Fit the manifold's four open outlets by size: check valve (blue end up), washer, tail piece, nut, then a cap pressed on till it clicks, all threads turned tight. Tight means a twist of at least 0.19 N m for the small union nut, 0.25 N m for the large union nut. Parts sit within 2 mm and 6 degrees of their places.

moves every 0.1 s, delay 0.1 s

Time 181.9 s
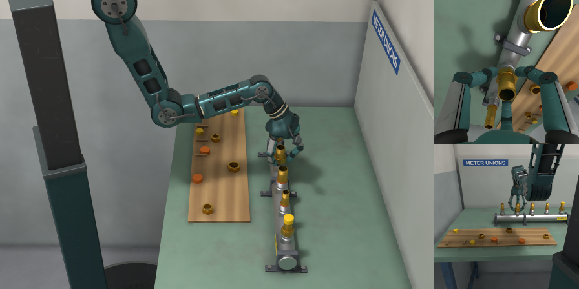C537 R550762579500600500401500515038t500472652i524514652m476514652e468714573

R500500501500550500500t500501500m499500500
R501500501500558500500t500505499i495497499m505497499
R501500500499559500500t500510497i490494496m509495496
R501500500499559500500t500511496i487493495m513492494
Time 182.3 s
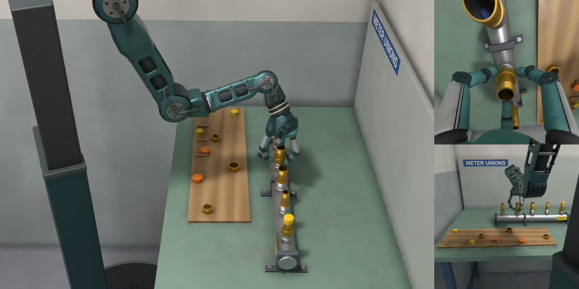C537 R550762580500600501433500574036t500473652i523513652m477513652e473712576

R501500499500537500500t500503499i496498498m505497498
R501499499500498500500t500497501i503502501m498501501
R500499500500465500500t500496501i503502501m497502501
R500500500500448500500t500496501i503502501m496502501
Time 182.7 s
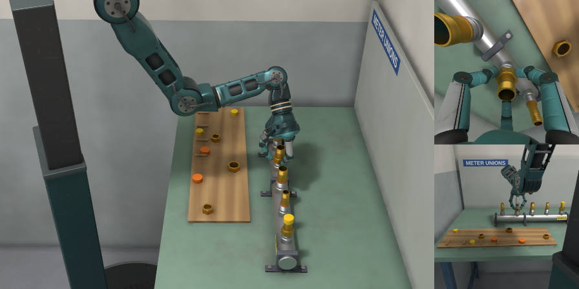C537 R550762580500600500464500593035t500474652i522513651m478513652e480709579

R500500499500442500500t500496500i503501500m496502500
R500500499500441500500t500497500i503502500m497502500
R500500500500451499500t500506500i500500501m505497500
R501500500500468499500t500505500i501500500m504497500
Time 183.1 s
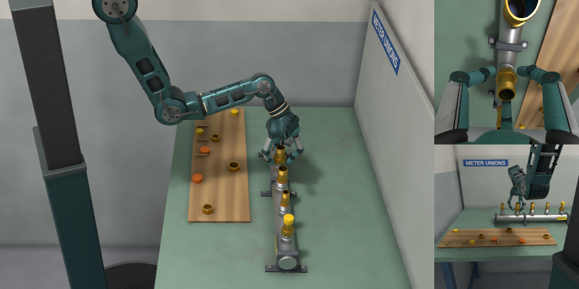C537 R550762580499600500409499541045t500468653i526515652m474515652e470714575

R500500499500484499500t500506500m505497500
R500500500500494500500t500505500m505497500
Rt500505500m501500500
Rt500503499i496498499m504498498
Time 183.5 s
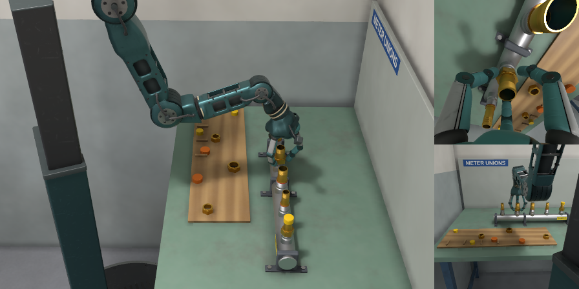C537 R550762580500600500401500511038t500475653i527515652m478513653e468714573

Rt500506497i491495498m509495496
R499501499500512500500t500505497i493496498m508495496
R498500499500534500500t500504498i497498499m507496497
R499500500500552500500t500505498i496498499m508495497
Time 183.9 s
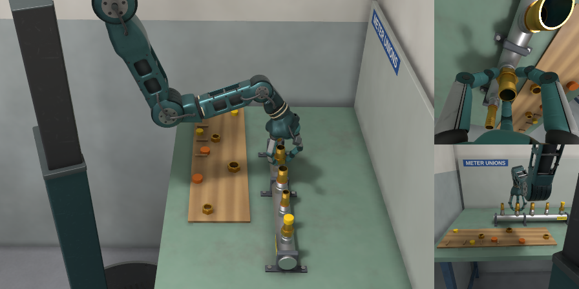C537 R550762580500600500403500523033t500476652i523513651m478512652e468714573

R500500500500558500500t500507497i496498498m509495496
R500500500500559500500t500509497i495497498m510494496
R500500500500559500500t500509496i494496497m510493495
R500499500500537500500t500505498i497498499m505497498
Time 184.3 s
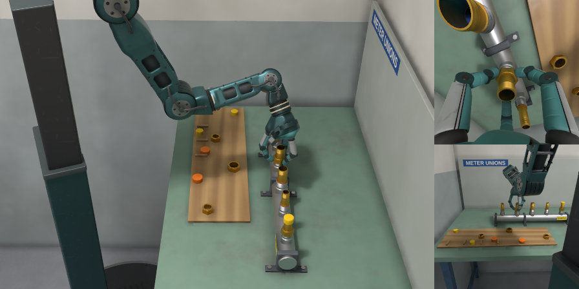C537 R550762580500600500450500587033t500476652i522513651m479512652e476711578

R500499500500498500500t500499500i500500501m500500501
R499499500500465500500i501501500m499501500
R499500500500448500500t500498500i501501500m498501500
R499500500500442500500t500498500i502501499m498501499
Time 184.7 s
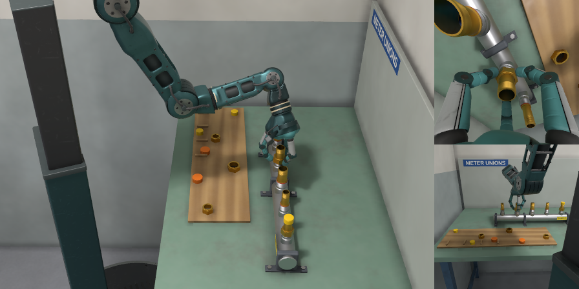C537 R550762580500600500442500581036t500474652i524514652m477513653e478710578

R500500500500441500500t500498500i502501500m498501500
R501500500500451499500t500501500i498499501m501499500
R501500500500468499500t500501500i498499501m501500500
R500500500501496499500i497498501
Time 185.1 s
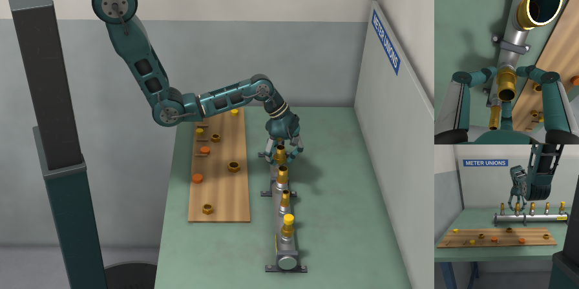C537 R550762579500600500402500520040t500472653i524514652m475514653e469714574

R499500500501528500500i496498500
R500500500500550500500t500501500i499500500m502499500
R501500501499558500500t500506498i496498498m506496498
R501500501500559500500t500510497i492495496m511494496
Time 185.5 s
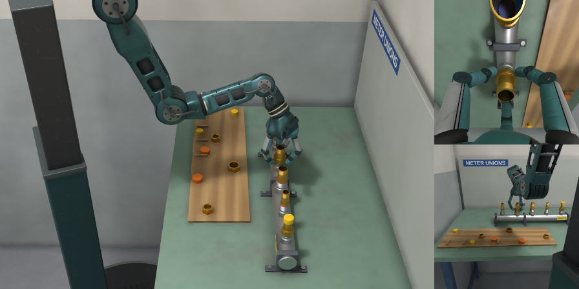C537 R550762579500600500419500559039t500472653i523513653m476514653e471713575

R501500501500559500500t500511496i488493494m513492494
R501499500499537500500t500505499i494496498m506496498
R501499500499497500500t500499500i501500500m499501500
R500499500500465500500t500497500i501501500m498501500
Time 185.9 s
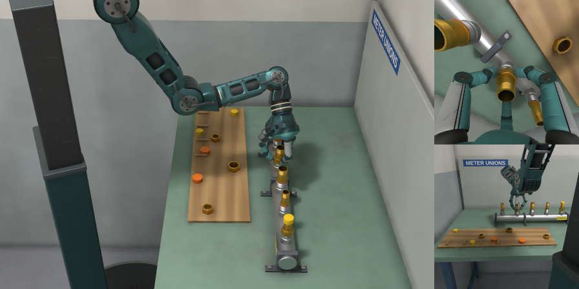C537 R550763580500600500469500595036t500473653i523513652m477513652e481708580

R499499499501448500500t500497500i502501500m497502500
R499500499500443500500t500496500i502501500m496502500
R500500500500442500500t500496500i505503500m495503500
R501500500500451499500t500505500i496498500m504498500
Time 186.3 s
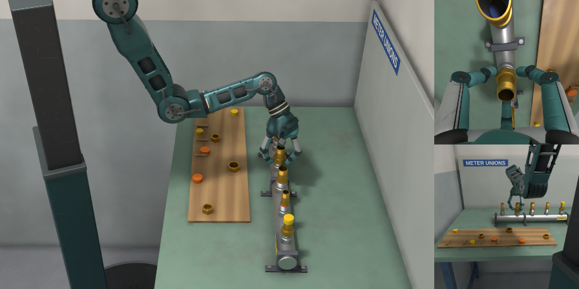C537 R550762579499600500414500550043t500469653i525514652m474515652e472713576

R501500499500468499500t500505500i496498500m504498500
R500500499500496500500t500505500
R499500500500528500500t500505500i499500500
R499501500500550500500t500502499i498499499m502499499
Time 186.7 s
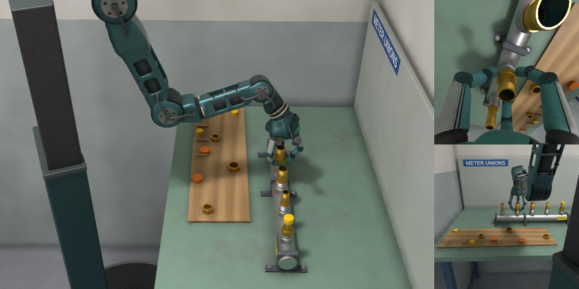C537 R550762579500600500403500523037t500473653i523513653m476514653e468714573

R500501501500558500500t500505497i493496497m507496497
R500500501500559500500t500509496i488493495m512493495
R500500500500559500500t500511496i488493495m513493495
R500499500499537500500t500505499i494497498m506497498
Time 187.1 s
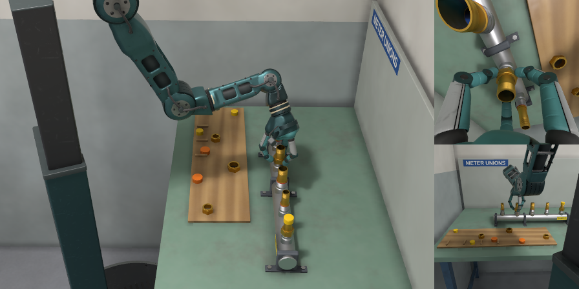C537 R550763579500600501450500587034t500474652i522513652m478513652e476711578

R501499500499498500500t500499500i501500500m499500500
R500499500500465501500t500498500i501501500m498501500
R499500500500448501500t500498500i502501500m497502500
R500500500500443500500t500497500i502501500m497502500
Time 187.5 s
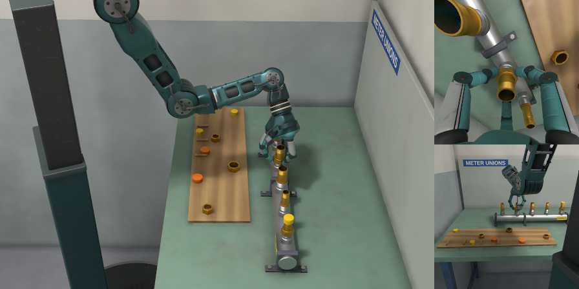C537 R550762580500600500449500586037t500473652i523513652m477513652e478710578

R500500499501442499500t500495500i504502500m496502500
R501500499501451499500t500500501i496498500m503498500
R501500499500468499500t500500501i500500501m503498500
R500500500500496500500t500500499i501500500
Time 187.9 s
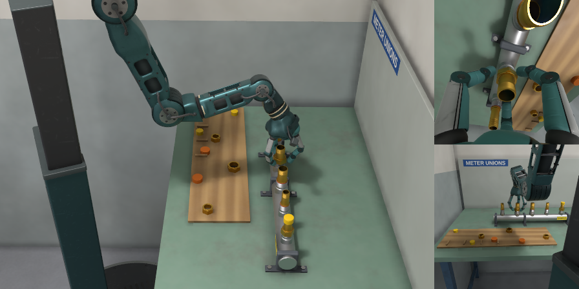C537 R550762579500600500402500520041t500470653i524514652m475514652e469714574

R499501500500528500500t500499500m503498501
R499500500500550500500t500504499i496498499m501499500
R500500500499558500500t500508498i491495497m506496497
R502499500499559500500t500511496i487492495m512493494
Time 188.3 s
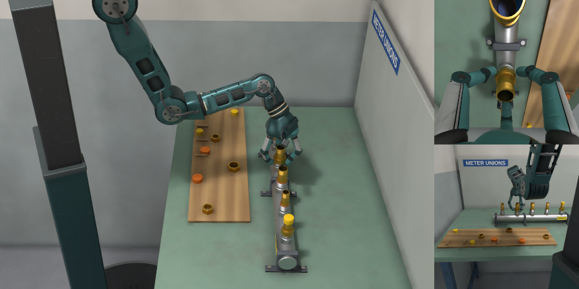C537 R550762580500600501419500559039t500471652i523513652m476514653e471713575

R502500500500559500500t500509497i489494495m512493494
R501499500500537500500t500503499i495497498m505497498
R501499500500498500500t500498501i501501501m499501501
R501499500500465500500t500497501i502501501m498501501
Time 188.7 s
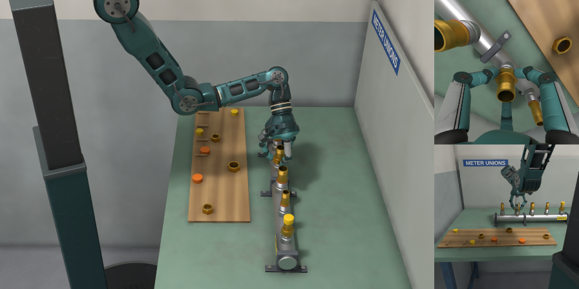C537 R550763580500600500470500595033t500475651i521512651m478512651e481709579

R500500499500448500500t500497500i502501500m497502501
R499500499500442500500t500497500i501501499m497502500
R500500500500441499500t500497500i502501499m497502500
R501500500500451499500t500502500i498499500m503498499
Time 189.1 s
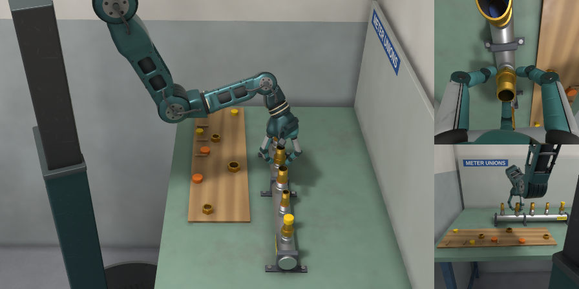C537 R550762579499600500413499550042t500470652i524514652m474515652e472713576

R501500499500468499500t500506499i493496499m508495498
R500500499500484500500t500510497i488493496m513493495
R499500500500494500500t500502501i502501501m499501501
R500500500t500498501i500500501m499500501
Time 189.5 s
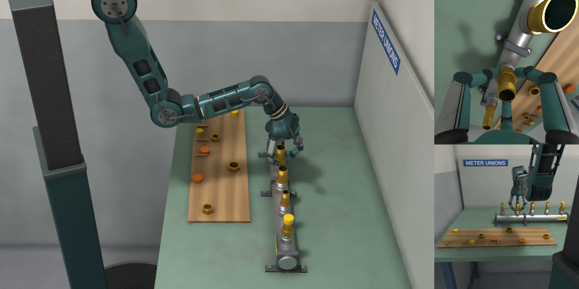C537 R550762579500600499401500511033t500475651i521512652m478513651e468714573

Rt500502500i495497499m504497499
Rt500507497i489494496m510494496
R500500500501512500500t500505498i492495497m508495497
R500500500501534500500
R500500500500552500500i493496497
